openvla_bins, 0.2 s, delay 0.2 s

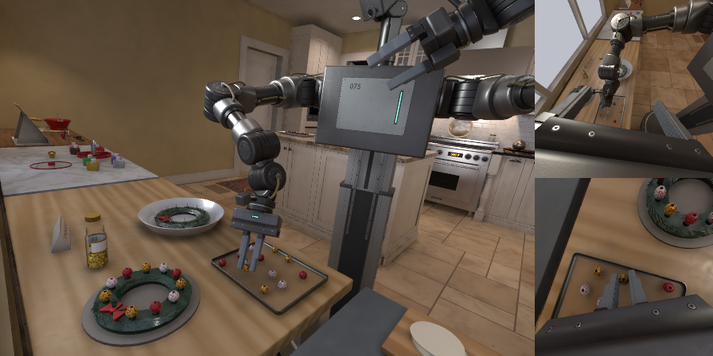R -46 196 609, -21 94 -26, -96 -15 25, 18. L 235 -210 538, -73 36 58, 65 9 76, 110. Camera 389, 9 -96 -25

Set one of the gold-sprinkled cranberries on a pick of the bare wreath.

104 115 152 126 149 133 34 128 128 128 128 128 128 255
